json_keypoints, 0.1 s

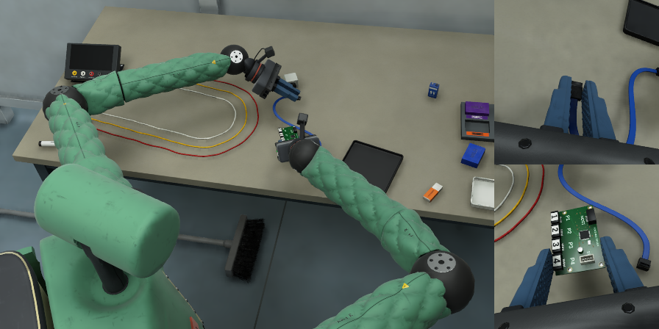R 582 511 72, 13 80 -59, 99 -16 0, 50. L 669 688 66, 68 -54 -50, -63 -78 0, 13. Camera 148 -603 1378, 17 63 -76, 93 -36 -9
{"right": {"points": [566.3, 415.2, 142.6, 547.6, 516.7, 72.3, 616.3, 505.5, 72.3]}, "left": {"points": [587.4, 753.8, 125.2, 658.2, 675.7, 65.6, 678.8, 701.3, 65.5]}}

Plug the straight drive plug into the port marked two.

{"right": {"points": [614.7, 412.2, 161.4, 606.7, 513.2, 90.4, 665.0, 500.4, 90.8]}, "left": {"points": [594.9, 762.5, 145.7, 676.3, 696.8, 86.1, 687.3, 713.6, 86.0]}}
